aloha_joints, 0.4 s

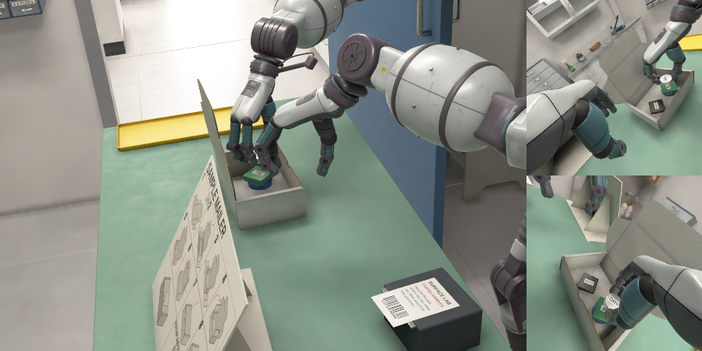R joints 50 60 -55 107 59 -52 14, 649 -272 949, 0 1 -100, 87 50 0, 33, tips 21 29 153, 30 83 155, 6 82 155. L joints 74 37 -78 113 41 -64 49, 644 -28 1036, 8 -5 -100, -86 50 -9, 68, tips 21 -14 153, 30 -102 155, 6 -102 154. Torso joints 565. Base. Camera 1037 1036 1675, -25 -83 -50, -94 34 -9
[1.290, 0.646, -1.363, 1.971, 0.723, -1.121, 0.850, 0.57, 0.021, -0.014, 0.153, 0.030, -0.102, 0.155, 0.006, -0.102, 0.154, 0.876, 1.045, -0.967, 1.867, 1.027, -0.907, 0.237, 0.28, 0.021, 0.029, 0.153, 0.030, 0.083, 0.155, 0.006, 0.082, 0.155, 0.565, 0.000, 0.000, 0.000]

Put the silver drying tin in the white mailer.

[1.291, 0.646, -1.363, 1.971, 0.723, -1.121, 0.850, 0.57, 0.021, -0.014, 0.153, 0.030, -0.102, 0.155, 0.006, -0.103, 0.154, 0.835, 1.023, -0.979, 1.825, 0.992, -0.855, 0.225, 0.15, 0.022, 0.034, 0.153, 0.030, 0.080, 0.154, 0.006, 0.080, 0.154, 0.565, 0.000, 0.000, 0.000]
